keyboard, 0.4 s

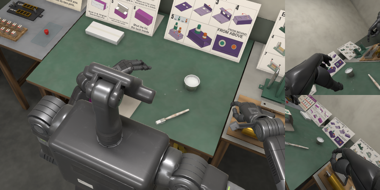R 377 994 613, -6 98 19, 0 -19 98, 0, tips 32 78 95, 29 110 122, 5 40 64, -10 38 59, -22 37 54. L 1 973 800, 66 70 25, -59 70 -40, 79, tips 20 -3 126, 21 -106 124, 4 -88 125, -13 -79 124, -26 -64 109. Base. Camera 1976, 1 81 59, 100 -1 0

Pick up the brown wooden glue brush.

L> z17 thumb -1 3 -1 middle 0 -10 -1 ring 1 -2 -1 little -1 -5 -3
